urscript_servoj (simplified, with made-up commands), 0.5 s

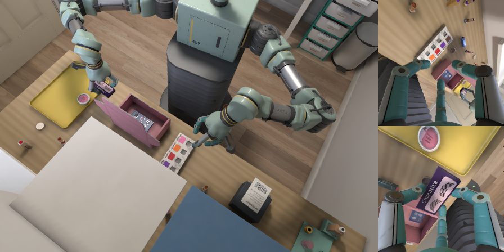R joints 89 65 -79 119 137 -123 -71, 411 -333 110, 0 -1 -100, -98 21 0, 49, tips 0 -41 147, 23 17 144, -22 17 145. L joints 97 46 -72 113 122 -97 -100, 512 141 232, 34 -36 -87, 87 -22 43, 50, tips 0 33 147, 28 -17 147, -28 -16 147. Torso joints 254. Base. Camera 807 165 1035, -37 -9 -92, -40 91 7
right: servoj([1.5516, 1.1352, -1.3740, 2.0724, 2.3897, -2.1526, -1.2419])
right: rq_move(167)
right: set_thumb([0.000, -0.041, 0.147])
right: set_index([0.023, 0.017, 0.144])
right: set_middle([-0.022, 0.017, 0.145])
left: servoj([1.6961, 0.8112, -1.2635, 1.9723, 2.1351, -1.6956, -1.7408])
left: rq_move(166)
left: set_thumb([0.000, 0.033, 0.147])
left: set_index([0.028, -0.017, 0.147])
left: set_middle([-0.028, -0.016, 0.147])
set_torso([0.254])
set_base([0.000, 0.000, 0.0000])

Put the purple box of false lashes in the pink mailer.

right: servoj([1.5971, 0.7597, -1.4460, 2.0221, 2.3569, -2.0841, -0.9889])
right: rq_move(193)
right: set_thumb([0.000, -0.026, 0.144])
right: set_index([0.024, 0.007, 0.143])
right: set_middle([-0.022, 0.007, 0.143])
left: servoj([1.6959, 0.8127, -1.2623, 1.9733, 2.1362, -1.6941, -1.7410])
